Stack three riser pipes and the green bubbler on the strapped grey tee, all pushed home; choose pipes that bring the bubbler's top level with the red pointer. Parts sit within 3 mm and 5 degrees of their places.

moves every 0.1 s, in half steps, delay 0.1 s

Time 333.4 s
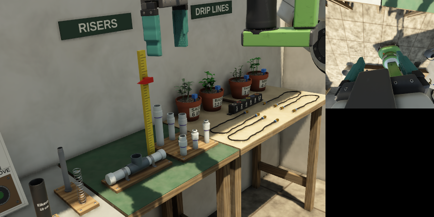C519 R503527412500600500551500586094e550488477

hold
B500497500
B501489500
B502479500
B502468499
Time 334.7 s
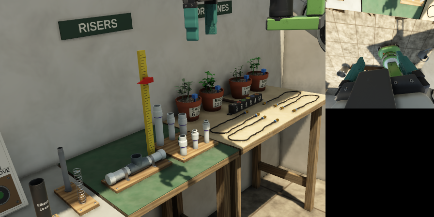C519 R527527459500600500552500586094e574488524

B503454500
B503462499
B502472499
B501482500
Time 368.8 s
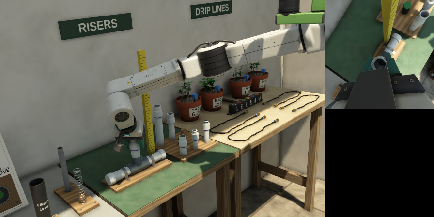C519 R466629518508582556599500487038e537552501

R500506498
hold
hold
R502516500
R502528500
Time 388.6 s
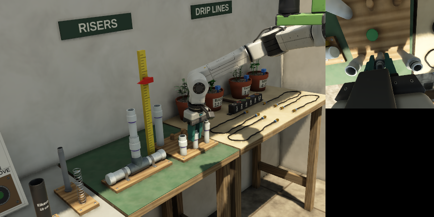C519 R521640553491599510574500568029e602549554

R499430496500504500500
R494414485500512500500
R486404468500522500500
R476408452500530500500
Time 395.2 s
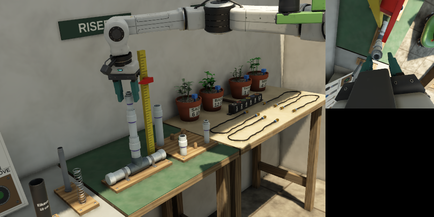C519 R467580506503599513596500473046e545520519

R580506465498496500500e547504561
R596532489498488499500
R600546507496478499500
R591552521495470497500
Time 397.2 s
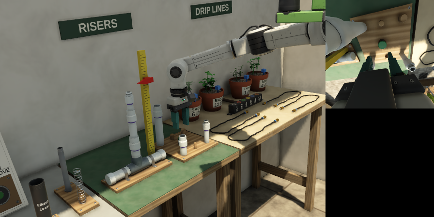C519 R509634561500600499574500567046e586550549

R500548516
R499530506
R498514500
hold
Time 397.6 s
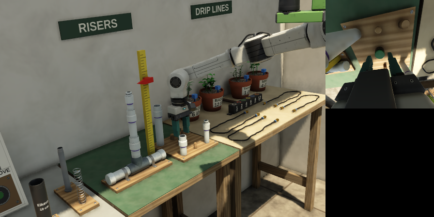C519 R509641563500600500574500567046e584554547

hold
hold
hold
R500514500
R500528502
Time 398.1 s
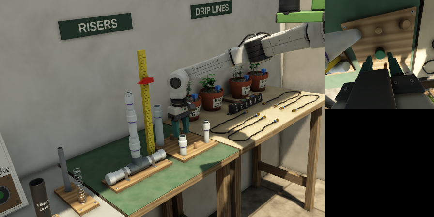C519 R509642563500600500574500567046e584555547

R502538500
R502538500
R500530500
R500520500
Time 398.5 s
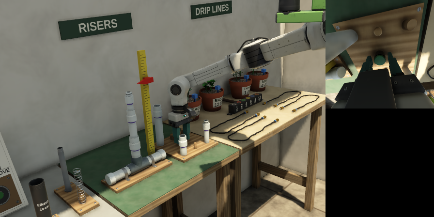C519 R509650563500600500574500567046e582559544

hold
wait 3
R500500500500500500460
R500500500500500500460
R500500500500500500460
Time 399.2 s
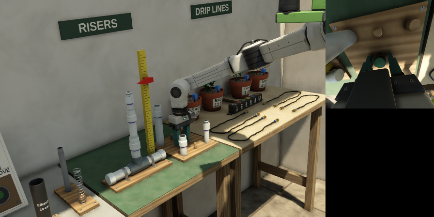C519 R509651563500600500574500567046e582560544

hold
R500498500500500500462
hold
R500496500
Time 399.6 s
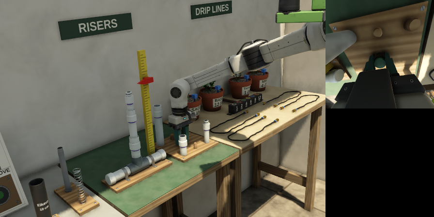C519 R509651563500600500574500567031e582560544

R500482500
R500464498
R502444491500502500500
R502428481500504500500
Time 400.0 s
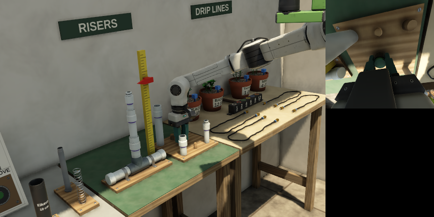C519 R509646563500600500574500567031e584556546

R500414467500512500500e526456525
R501406452498518500500
R503408442498526499500
R501410436498534499500
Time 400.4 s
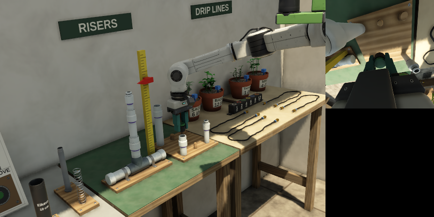C519 R509628555499600500580500560031e589545551

R502416430500536498500
R501420426500536500500
R496422423500538500500
R490422424498538500500
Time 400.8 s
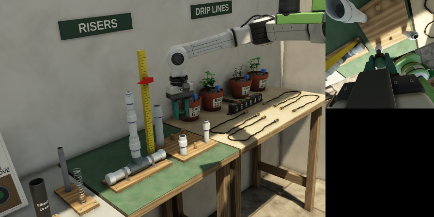C519 R509610540500600500593500536031e589535553

R484422424498536499500
R478424425500536498500
R466426428500536500500
R457428432500538500500
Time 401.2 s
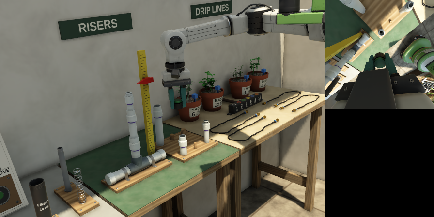C519 R505594524500600500599500510031e581526550

R446432437498538500500
R435434443500536500500
R425438454500530500500
R418440468500524500500
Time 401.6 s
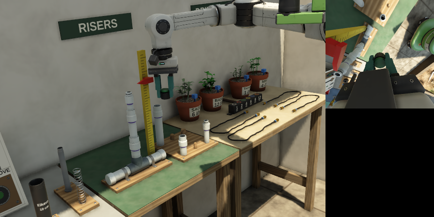C519 R493579512500600500599500484031e567519541

R409452491500516502500
R406462512500510502500
R417478524
R434492526
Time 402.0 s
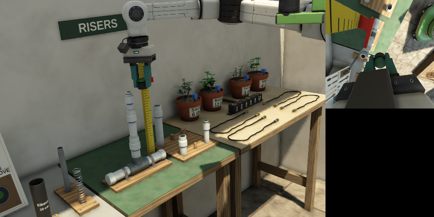C519 R474570511500600499596499473031e553516528

R457504518
R478510511
R491510506
hold
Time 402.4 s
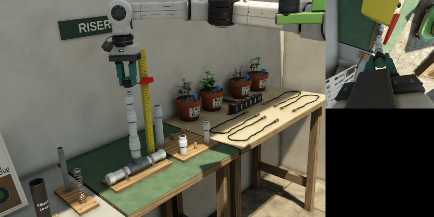C519 R466571514500600500596500473031e548517523

hold
hold
hold
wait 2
R500510500
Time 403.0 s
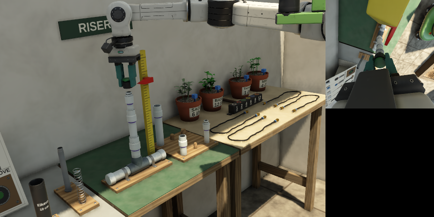C519 R466571514500600500596500473031e548517523

R500520500
R500524500
R500520502
R502520501
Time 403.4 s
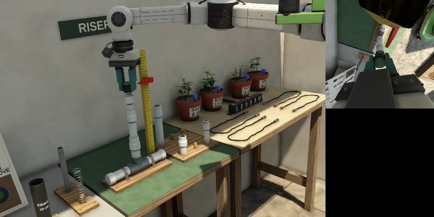C519 R465576514500600500596500473031e548520523

R502522500
R500528500
R500532502
R500536502
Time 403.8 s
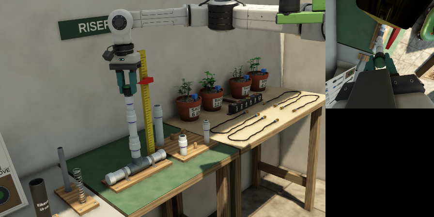C519 R465577514499600500596501473031e548521523

R500536502
R500530502
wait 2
R500518502
R500508502
R500502502
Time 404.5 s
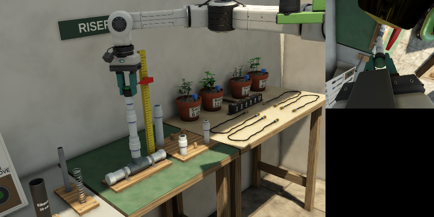C519 R465578514500600500596500473031e548521523

R500498500
hold
hold
R500498500500500500515
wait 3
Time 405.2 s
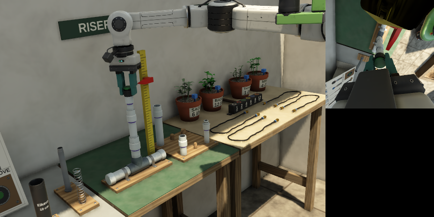C519 R465578514500600500596500473031e548521523

hold
hold
R502488500
R503470497
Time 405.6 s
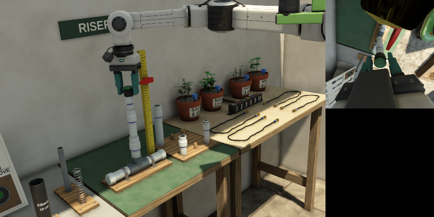C519 R465578514500600500596500473046e548521523

R509452486
R517440469
R525440451
R534450434
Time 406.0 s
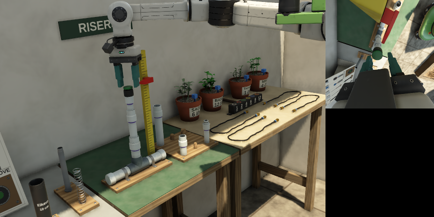C519 R468568510500600500596500473046e550514524

R539466429
R534478436
R526488453
R517494467
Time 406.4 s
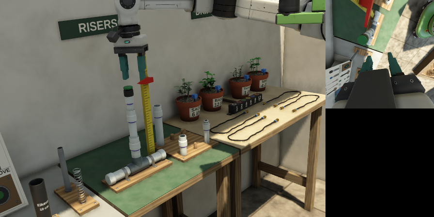C519 R475561496500600500596500473046e552510526

R510498481
R506500490
hold
hold
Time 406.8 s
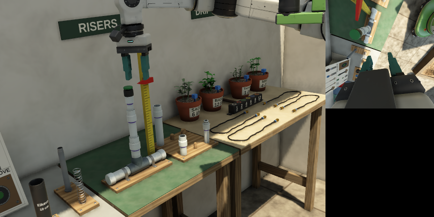C519 R477561492500600500596500473046e552510526

hold
hold
hold
hold
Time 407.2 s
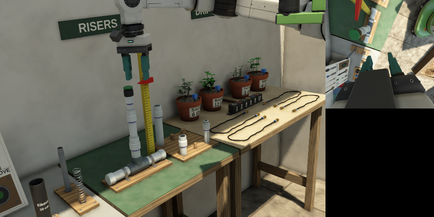C519 R477561492500600500596500473046e552510526

R500498500
hold
hold
hold
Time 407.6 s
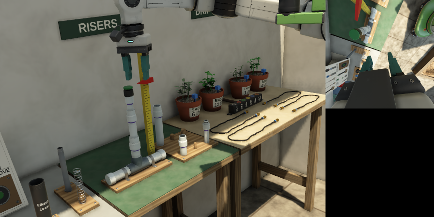C519 R477561492500600500596500473046e552510526

done
